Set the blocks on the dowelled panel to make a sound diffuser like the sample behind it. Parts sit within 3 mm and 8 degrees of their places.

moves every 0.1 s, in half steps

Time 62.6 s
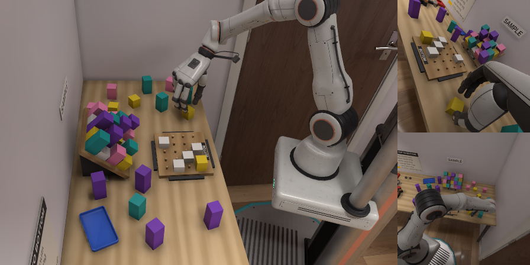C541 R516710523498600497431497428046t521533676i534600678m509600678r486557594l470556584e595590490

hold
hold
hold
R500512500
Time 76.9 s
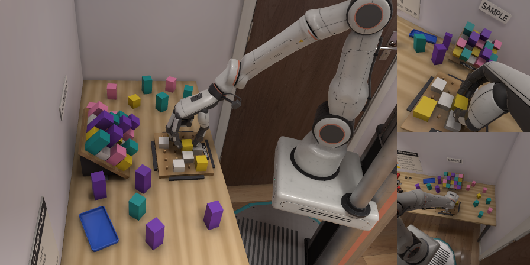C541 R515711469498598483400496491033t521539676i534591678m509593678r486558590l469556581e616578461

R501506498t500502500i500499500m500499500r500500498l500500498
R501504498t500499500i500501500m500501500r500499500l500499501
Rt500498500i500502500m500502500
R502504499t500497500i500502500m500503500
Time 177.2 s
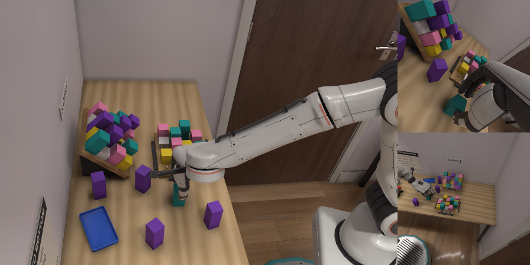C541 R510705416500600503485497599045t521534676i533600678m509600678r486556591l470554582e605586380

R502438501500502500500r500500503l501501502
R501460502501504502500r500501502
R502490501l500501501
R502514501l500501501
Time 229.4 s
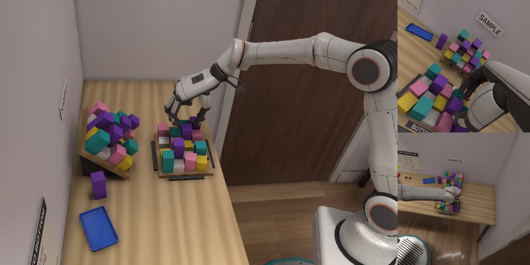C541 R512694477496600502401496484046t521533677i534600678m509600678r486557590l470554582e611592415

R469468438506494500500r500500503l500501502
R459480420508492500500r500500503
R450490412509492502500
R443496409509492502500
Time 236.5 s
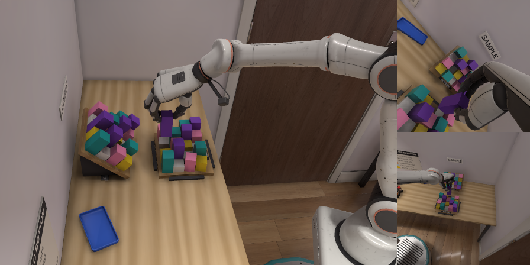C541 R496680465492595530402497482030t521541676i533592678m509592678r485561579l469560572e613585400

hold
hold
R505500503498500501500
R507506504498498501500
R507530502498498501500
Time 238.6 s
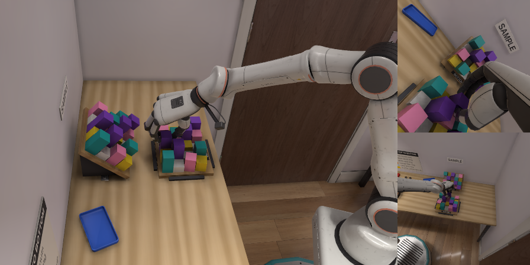C541 R496702465491595529402496481033t521539676i534593678m509593678r485561579l469560572e607589405

hold
hold
hold
Rt500497500i500504500m500504500
hold
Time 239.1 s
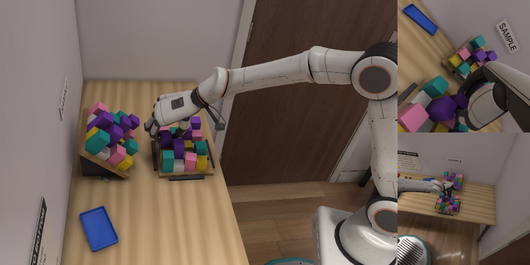C541 R496702465491595529402496481036t521538676i534595678m509595678r485561579l469560572e607590405

Rt500497500
Rr501498505l500498504
R500486500t500497500i500502500m500503500
R502462499r501497509l501497508
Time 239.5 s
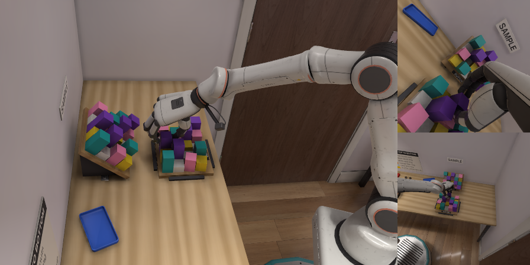C541 R496702465491595529402496481042t521535676i534598678m509598678r486559583l468558575e607589405

R507434496i500502500r500499506l500499505
R516412490r499500505l500500504
R532408481r499500503l501500502
R552420470499500498500r500500503l501500502
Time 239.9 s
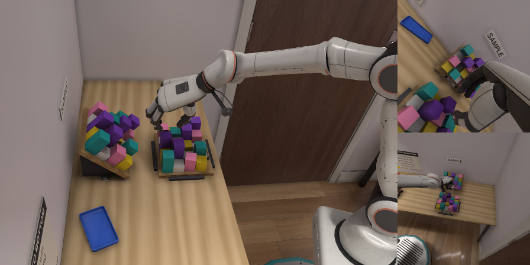C541 R500685462490595529402496481046t521533676i534600678m509601678r486558590l469557581e615584399

R556440469r500500503l501500502
R545458474r500499502l501500502
R527476485r500499502
R513490495l500499501
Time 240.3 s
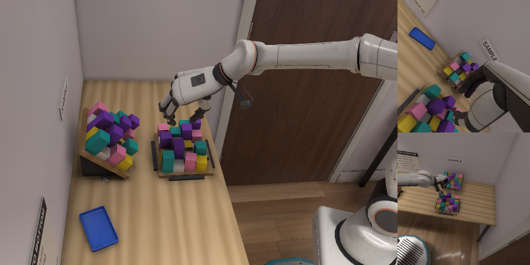C541 R509675457490595529402496481046t521533676i534600678m509600678r486557593l470556584e625580392

Rl500499501
hold
hold
hold
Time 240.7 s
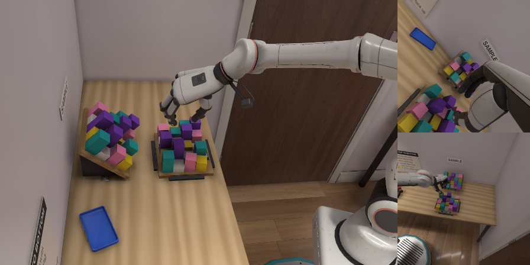C541 R509675457491595529402497481046t521533676i534600678m509600678r486557594l470555584e625580392

R512514489498498499500
R526532479496494499500
R538548470494492500500
R546558463491490498500
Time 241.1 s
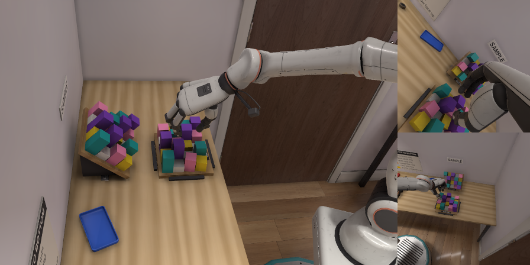C541 R515683452491596525403497477046t521533676i534600678m509601678r486557594l470555584e627580391

R551568458491488498500
R551570458491488498500
R548572461491488496500
R540570465491490496500
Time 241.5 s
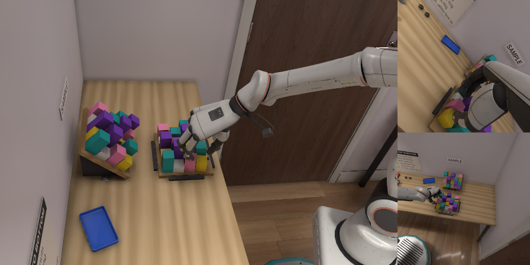C541 R526699443490598518405497468046t521533676i534600678m509601678r486557594l470555585e628580391

R527568476493494498500
R516560490496496499500
R505548497498498499500
R502538499
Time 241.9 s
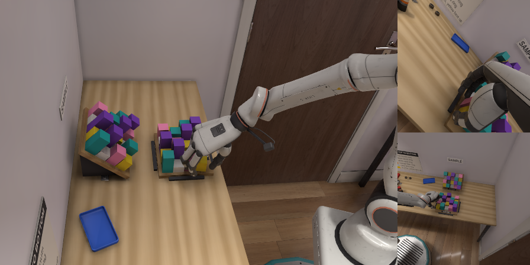C541 R528711440491598515406497466046t521533676i534600678m509601678r486557594l470555585e624581396

R502520499
R502506499
hold
hold
R507498504
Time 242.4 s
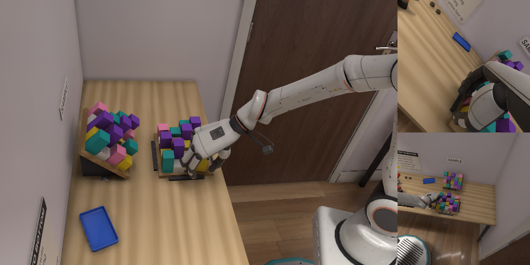C541 R528713440491598515406497466046t521533676i534600678m509601678r486557594l470555585e622582397

R515498511
R517500510
R514500507
R514500505
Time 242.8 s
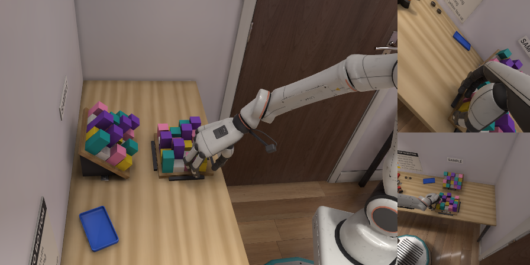C541 R531713442491598515406497466046t521533676i534600678m509601678r486557594l470555585e623582397

R514498505
hold
hold
hold
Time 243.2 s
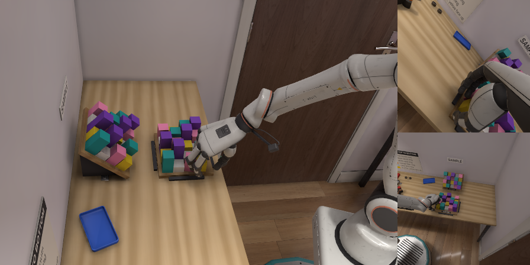C541 R533713443491598515406497466046t521533676i534600678m509601678r486557594l470555585e624581397

hold
R498504494
R493510489
R487512491
R483510498
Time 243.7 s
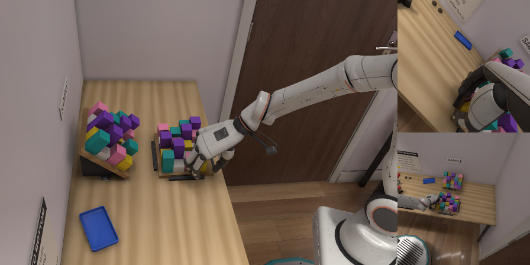C541 R531715441491598515406497466046t521533676i534600678m509601678r486557594l470555585e622582398

R491506504
R500502506
R508498506
R512498505
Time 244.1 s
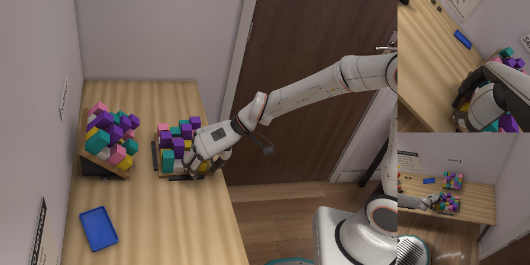C541 R530716443491598515406497466046t521533676i534600678m509601678r486557594l470555585e621583399

R514498505
R513498503
hold
hold
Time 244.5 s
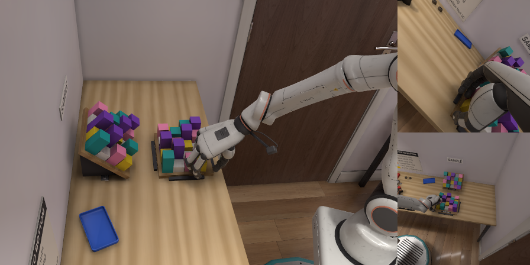C541 R532716443491598515406497466046t521533676i534600678m509601678r486557594l470555585e622582399

R502500499
hold
hold
R510498499
R519500501
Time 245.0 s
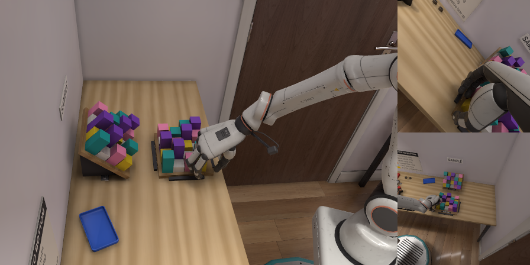C541 R534716443491598515406497466046t521533676i534600678m509601678r486557594l470555585e622582399

R525500502
R528498503
R526498504
R518500506
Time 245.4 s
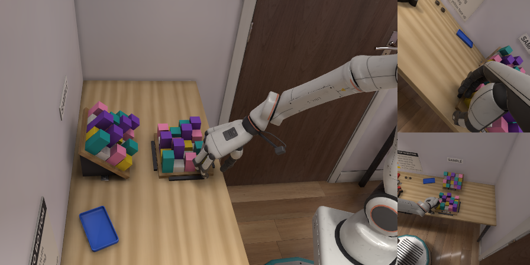C541 R539716444491598515406496466046t521533676i534600678m509601678r486557594l470555585e625581398

R512500505
R511500503
R513498503
R513498501
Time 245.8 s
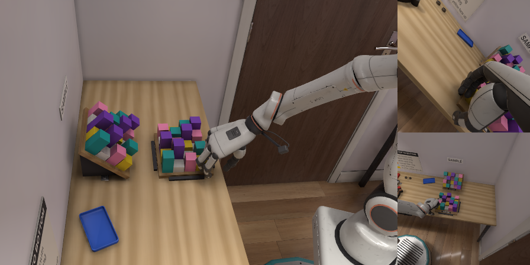C541 R542716445491598515406497466046t521533676i534600678m509601678r486557594l470555585e626581398

R506500500
hold
hold
hold
hold
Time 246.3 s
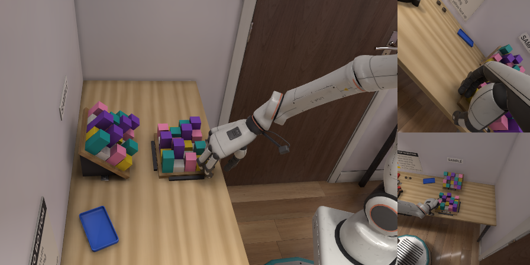C541 R542716445491598515406497466046t521533676i534600678m509601678r486557594l470555585e626581397

R505488480
R508472459
R505446447496500499500
R501426446491500496500
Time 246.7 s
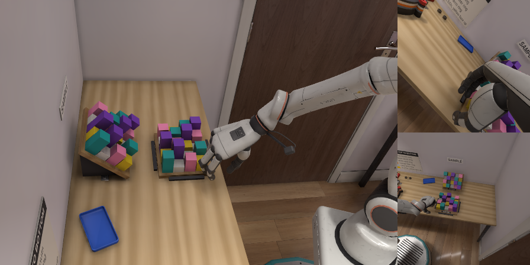C541 R543708436491599513406496466046t521533676i534600678m509601678r486557594l470555585e632579390

R497414447486500495500
R495410448486500493500
R495412450486500493500
R496418453486500493500
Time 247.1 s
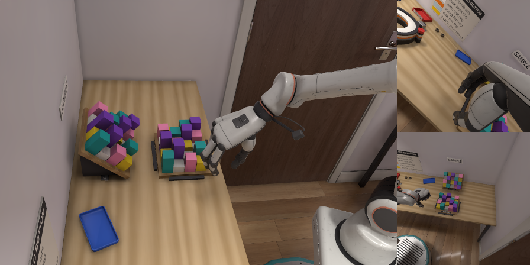C541 R542690424495600505406497466046t521533676i534600678m509601678r486557594l470555585e642577380

R497434466488500495500
R498454476491500496500
R499478488
hold
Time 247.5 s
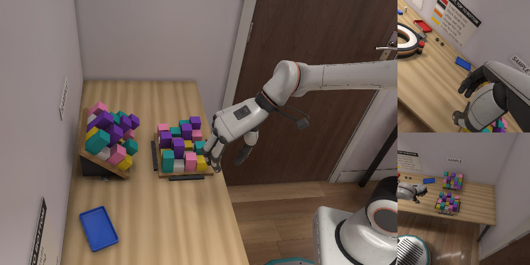C541 R542681420497600500406497466046t521533676i534600678m509601678r486557594l470555585e646578376

hold
R500500500498500501500
hold
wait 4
R501500502
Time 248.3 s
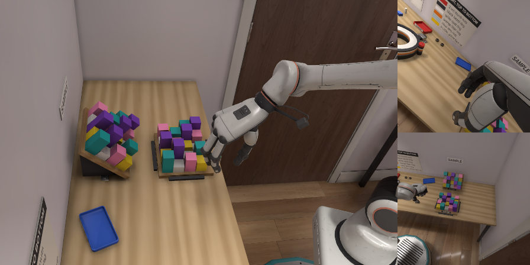C541 R541681420497600499406497466046t521533676i534600678m509601678r486557594l470555585e646578376

hold
hold
R500498500
hold
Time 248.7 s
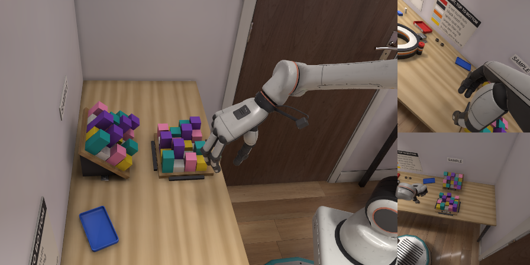C541 R541682420497600499406497466046t521533676i534600678m509601678r486557594l470555585e646578377

hold
hold
hold
hold
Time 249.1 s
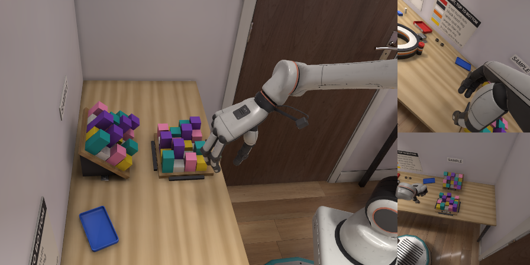C541 R541681420497600499406497466046t521533676i534600678m509601678r486557594l470555585e646578377

done
